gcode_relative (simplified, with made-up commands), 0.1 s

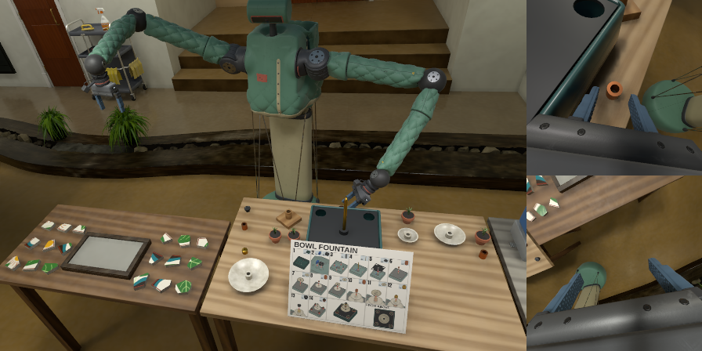R 700 -576 543, 0 0 -100, 0 -100 0, 110. L 516 501 43, 29 -64 -71, -91 -41 0, 50. Base. Camera 1815 703 1263, -71 -34 -62, -37 92 -9

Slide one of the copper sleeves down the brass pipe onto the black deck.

T2 G91 G1 X2.8 Y-5.3 Z-6.2
